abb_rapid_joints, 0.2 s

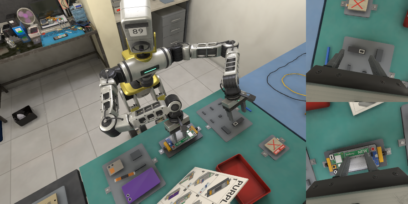R joints 84 21 -73 99 -112 100 70, 484 -41 51, 32 2 -95, 5 -100 0, 44. L joints 104 51 -97 101 -106 86 50, 530 281 69, 39 20 -90, 5 -98 -20, 74. Torso joints 242. Base. Camera 766 -285 763, -59 25 -76, 47 88 -7
T_ROB_R: MoveAbsJ [84.1,20.9,-73.1,98.8,-111.5,99.6,70.0], vmax, fine, tool0;
T_ROB_R: g_MoveTo 43.9;
T_ROB_L: MoveAbsJ [104.0,51.4,-97.3,100.8,-106.2,85.8,49.7], vmax, fine, tool0;
T_ROB_L: g_MoveTo 74.4;
Set_torso [242.4];
Set_base [0.0,0.0,0.0];

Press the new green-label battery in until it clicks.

T_ROB_R: MoveAbsJ [84.4,20.8,-72.8,98.4,-110.7,100.0,69.8], vmax, fine, tool0;
T_ROB_L: MoveAbsJ [104.2,51.4,-97.3,100.8,-106.1,85.9,49.6], vmax, fine, tool0;
Set_base [0.1,-0.1,0.0];
